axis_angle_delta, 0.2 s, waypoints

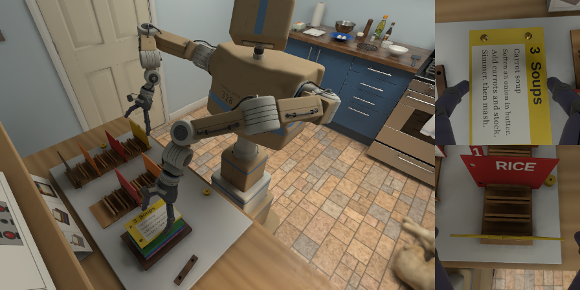R 378 -368 128, 53 0 -85, 0 -100 0, 126, tips 0 -92 135, 0 91 135. L 586 83 118, 48 0 -88, 0 -100 0, 98, tips 0 59 147, 0 -56 147. Base. Camera 743 479 786, -55 -50 -67, -70 72 4

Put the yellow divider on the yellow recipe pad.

right position: 0.0 0.0 -1.7; rotation: 0.12 -0.98 0.16 0.1; index: 0.0 0.0 0.0
left position: 0.0 0.0 -0.7; rotation: 0.56 0.22 -0.80 0.1; gripper: 8.3; thumb: 0.0 -0.5 0.0; index: 0.0 0.8 0.1
base: 0.0 0.0 0.0
